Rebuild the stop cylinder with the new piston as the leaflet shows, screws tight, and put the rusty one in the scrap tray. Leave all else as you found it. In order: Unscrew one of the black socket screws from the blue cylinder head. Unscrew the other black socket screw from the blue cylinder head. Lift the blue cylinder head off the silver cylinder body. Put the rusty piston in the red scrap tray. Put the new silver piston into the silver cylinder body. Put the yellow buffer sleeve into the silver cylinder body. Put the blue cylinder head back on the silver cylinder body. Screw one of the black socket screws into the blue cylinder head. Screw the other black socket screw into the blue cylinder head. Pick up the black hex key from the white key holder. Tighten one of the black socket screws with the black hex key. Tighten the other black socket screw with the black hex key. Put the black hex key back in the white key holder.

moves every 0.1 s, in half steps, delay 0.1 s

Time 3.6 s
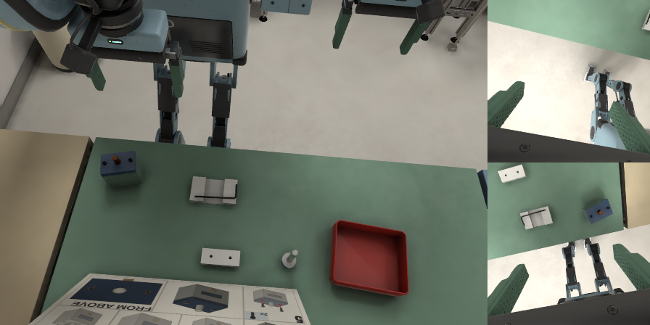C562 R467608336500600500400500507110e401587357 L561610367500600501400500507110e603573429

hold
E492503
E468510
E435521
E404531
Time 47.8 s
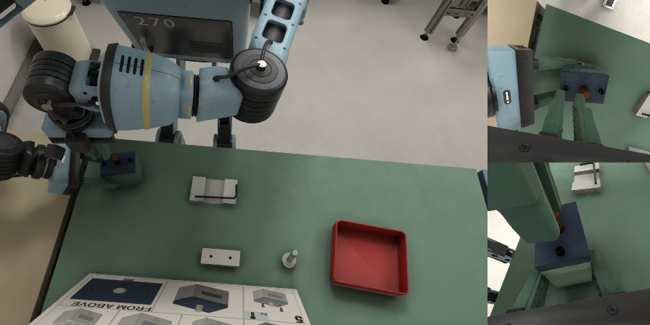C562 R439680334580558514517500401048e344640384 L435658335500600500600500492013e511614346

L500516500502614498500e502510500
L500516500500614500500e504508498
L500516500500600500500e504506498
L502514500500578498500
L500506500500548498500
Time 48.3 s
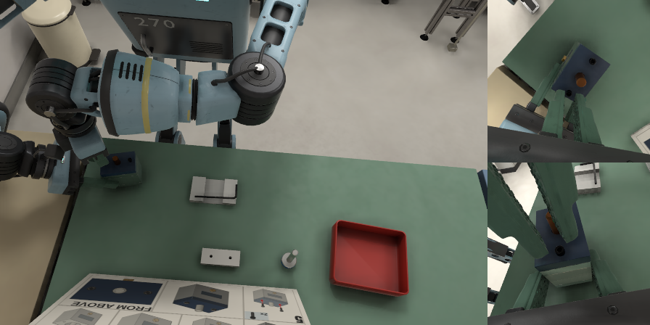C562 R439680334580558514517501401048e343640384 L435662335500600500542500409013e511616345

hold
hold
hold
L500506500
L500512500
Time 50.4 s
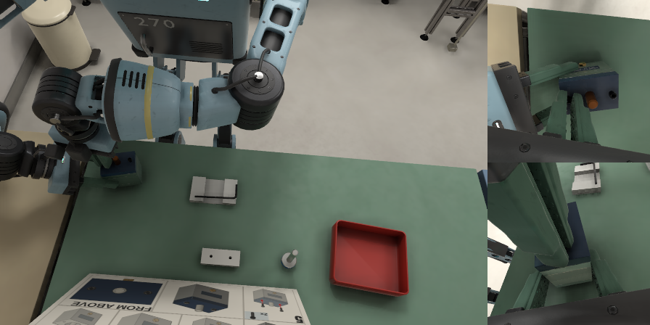C562 R439680334580558514517501401048e344640384 L435666335499600500600501491007e511620345

L502500500500384500500e498502500
L502500500500384500500
L502500500498384502500
L502500500498384502500e500502500
L502500500500384502500
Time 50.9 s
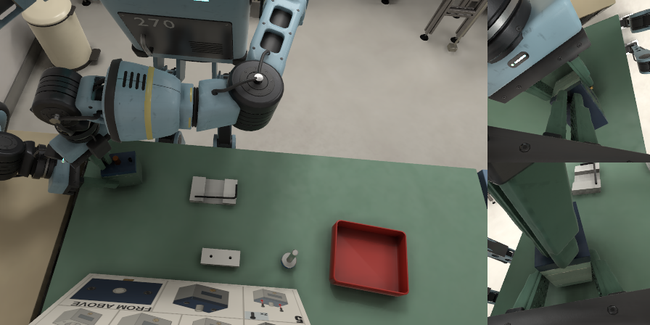C562 R439680334580558514517500401048e344640384 L435666335499600500552501586007e511621346

L502500500500384500500
L502500500500384500500e498502502
L502500502500384502500
L502500502500384502500
L502500502500384502500e500506500
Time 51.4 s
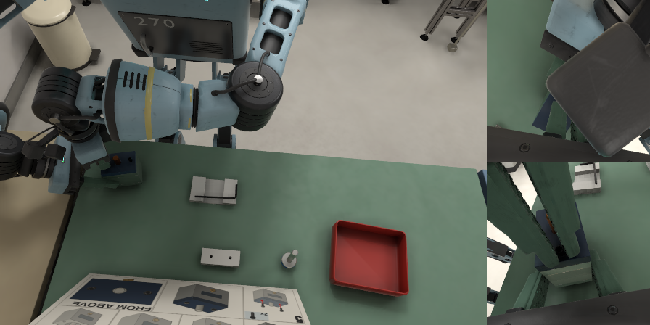C562 R439680334580558514517500401048e344640384 L435666335499600499446500584007e511622346

L502500502500384502500
L500500502500384502500
L500502502502384502500e498506500
L500502502502384502500
L500502502500384502500
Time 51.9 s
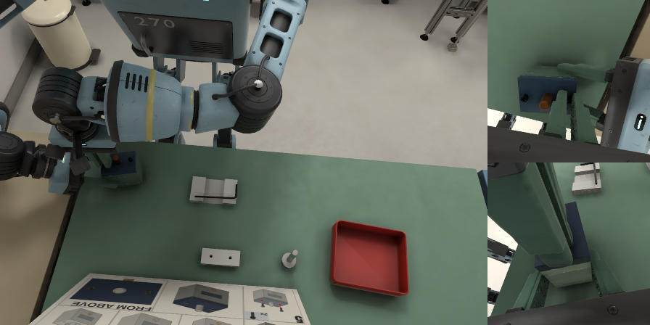C562 R439680334581558514517501401048e344640384 L435666335499600500401499488007e510624346

L500502502500384502500e498508502
L500502502500384502500
L500502502500392502500
L500502502500434500500
L498502502500478500500
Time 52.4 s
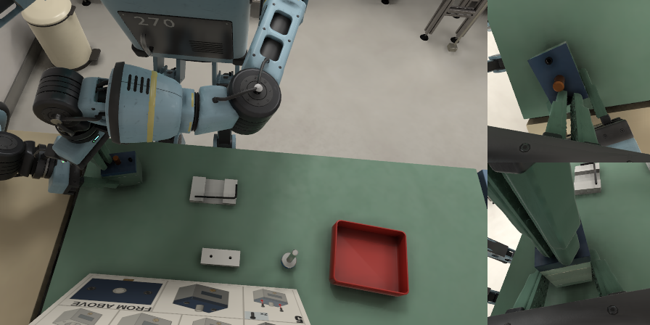C562 R439680334581558514517500401048e344640384 L435666335499600500464500407007e510627346

hold
hold
L498502502500502500506
hold
hold
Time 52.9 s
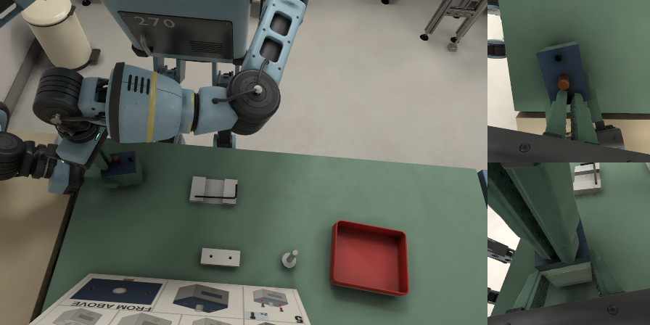C562 R439680334581558514517501401048e344640384 L435666335500600500474500403013e510627347

hold
L500500500500508500500
L500500500500548500500e504486496
L500498500500592498500e508464494
L502498498502610498500
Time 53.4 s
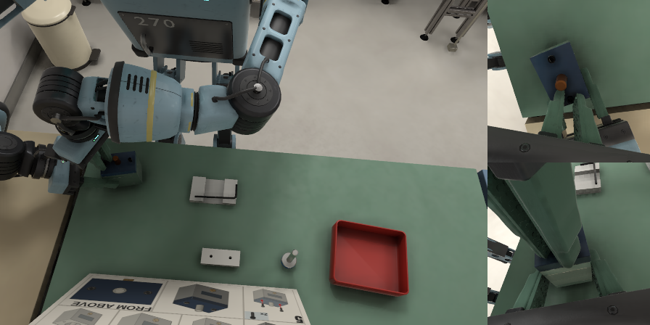C562 R439680334580558514517501401048e344640384 L435666335499600500450499414013e510626346

L502500498502614498500
L500502498500614498500e502490498
L498500500500614498500
L500498500502614498500
L500500500502616498500
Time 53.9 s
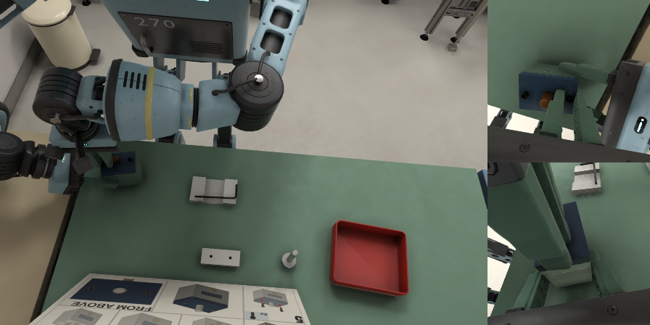C562 R439680334580558514517501401048e343640384 L435666335500600500400500504013e511622346

L500500500500616498500e500492500
L500500500500616498500
L500500500500614498500
L500502500502616498500
L500500500502614498500e500492500
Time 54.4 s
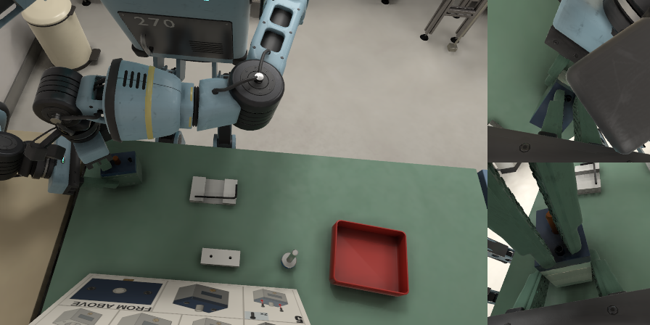C562 R439680334580558514517501401048e344640384 L435666335500600500459500591013e511621346

L500500500500614498500
L500500498500614498500
L500500500500614498500
L500498500500614498500
L500500500500614498500e500492500
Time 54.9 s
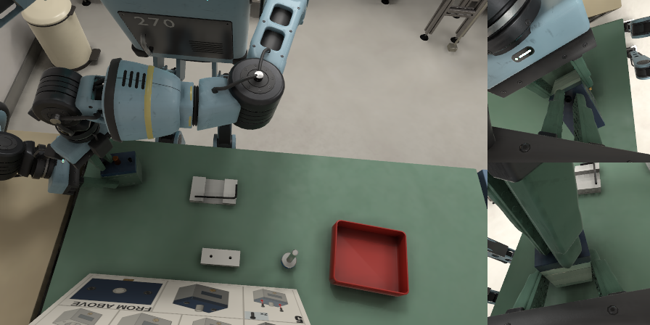C562 R439680334580558514517501401048e344640384 L435666335500600500563500578013e511620346

L500500500500614498500
L500500500502616498500
L500502500502616498500
L500500500500614498500
L500500500500614498500e500492498
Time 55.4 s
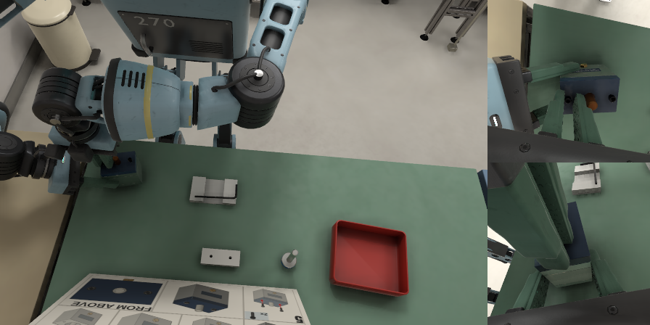C562 R439680334580558514517501401048e344640384 L435666335500600500598500479013e511619346

L500500500502616498500
L500500500502614498500
L500498500500606498500
L500500500500566498500
L500500500500522500494
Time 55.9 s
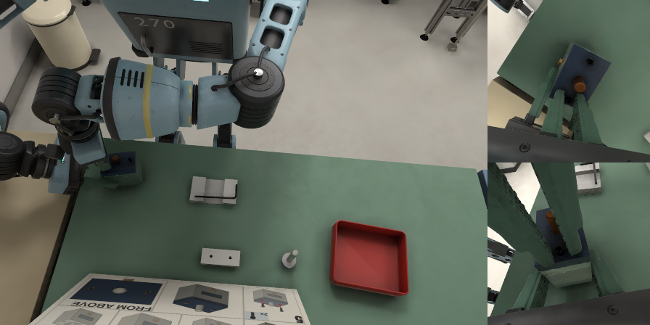C562 R439680334580558514517501401048e343640384 L435666335500600500533500406013e511619345

hold
L500500500500500500500
hold
L500500500500492500497
L500500500500450502500e500494500
L500500500500406502500
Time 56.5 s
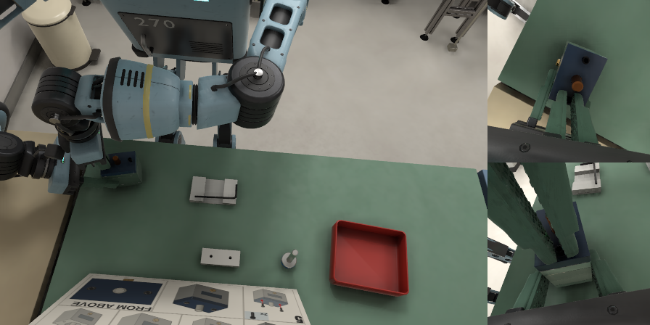C562 R439680334580558514517501401048e343640384 L435666335500600500531500405007e511619345

L500500500498388502500
L500500500498384502500e500500500
L500500500500384502500
L500500500500384502500
L500500498498384502500e500500500
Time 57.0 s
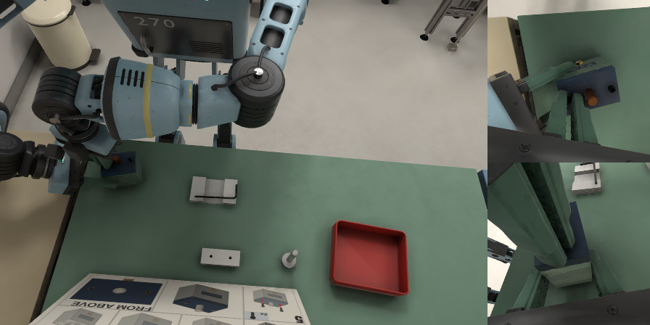C562 R439680334580558514517501402048e344640384 L435666335500600500597500476007e511619346

L502500498498384502500
L502500500500384502500
L502500500500384500500e500500500
L502500500500384500500
L502500500498382500500
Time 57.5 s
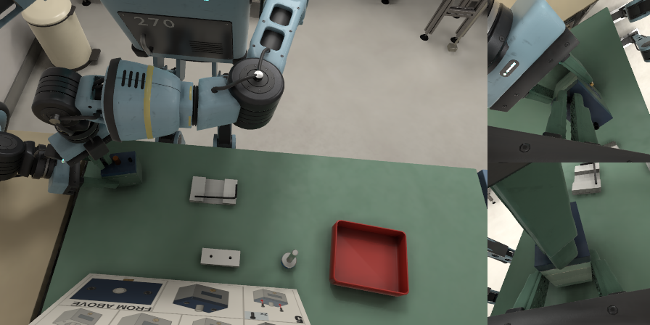C562 R439680334580558514517501402048e344640384 L435666335500600500564500576007e511619346

L502500500498382502500e500500500
L502500500498384502500
L502502500500384502500
L502502502500384502500e500504500
L502502502500386500500
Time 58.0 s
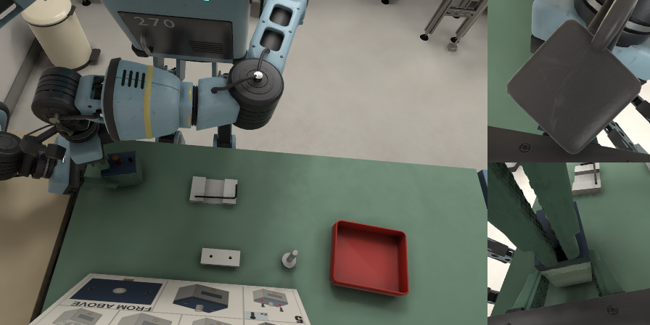C562 R439680334581558514517500401048e344640384 L435666335500600500459500591007e511620346

L502502502500384500500
L502502502500384502500e502504500
L502502502500384502500
L502502502500384502500
L500502502500384502500e500504500
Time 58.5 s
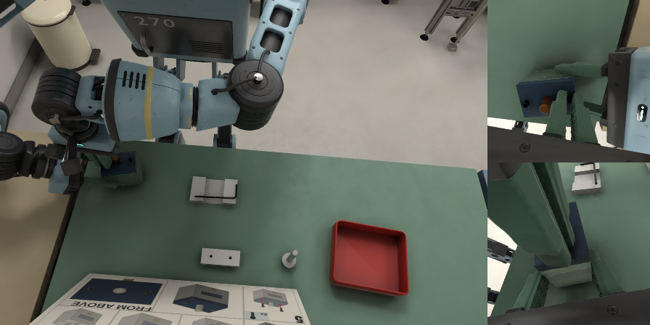C562 R439680334580558514517500401048e344640384 L435666335500600500400500504007e511621346

L500502502500384502500
L500502502500384502500
L500502502500384502500e498506500
L500502502498392502500
L500502502500432500500
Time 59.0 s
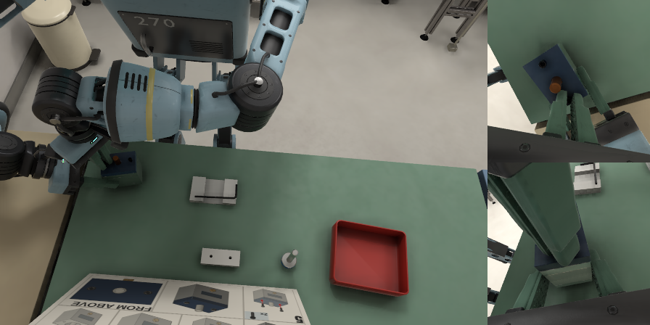C562 R439680334581558514517501401048e344640384 L435666335500600500453500412007e510623346

hold
L500502502500498500500
hold
hold
L500502502500500500506
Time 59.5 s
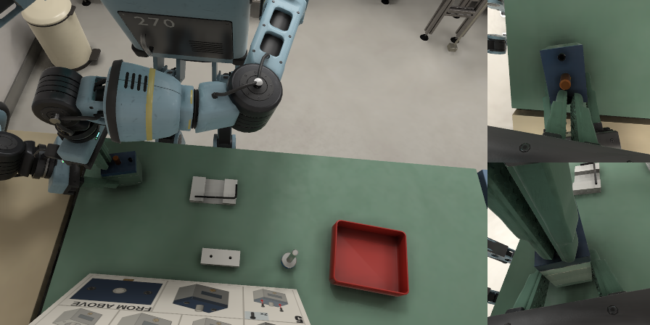C562 R439680334581558514517500401048e344640384 L435666335500600500481500402007e510623346

hold
L500500500500510500500
L498500498502550498500
L498500498502594498500e500484498
L500500500502614498500e506468496
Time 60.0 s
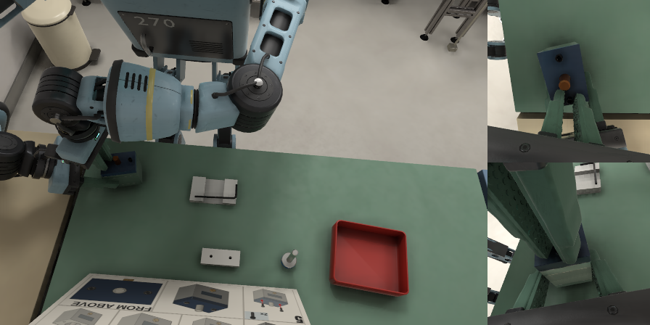C562 R439680334580558514517501401048e344640384 L435666335500600500466500406013e510623346

L502498500500616498500
L500498498500616500500
L498500500502616498500e502494500
L500500500502616498500
L500500500502616498500
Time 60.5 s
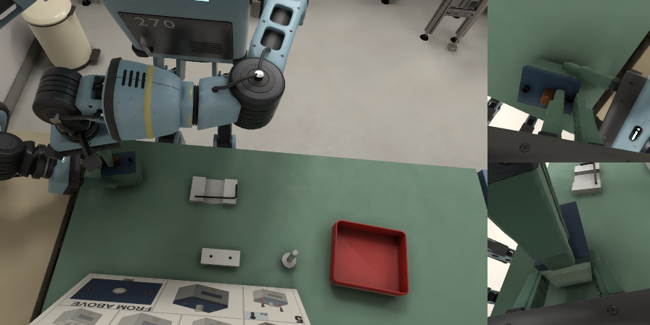C562 R439680334580558514517501401048e343640384 L435666335500600500401500489013e511619345

L500500500502616498500
L498500500502616498500e498494502
L500500500500616498500
L500500500500616498500
L500502500502616498500
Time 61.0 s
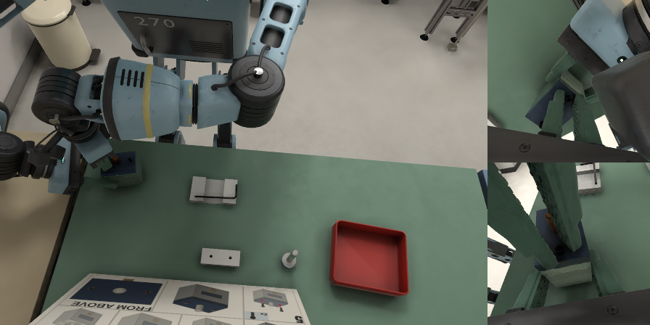C562 R439680334580558514517501401048e344640384 L435666335500600500446500584013e511618346

L500500500502616498500e500494500
L500500500500616498500
L500500500500616498500
L500500500500616498500
L500500500500616498500
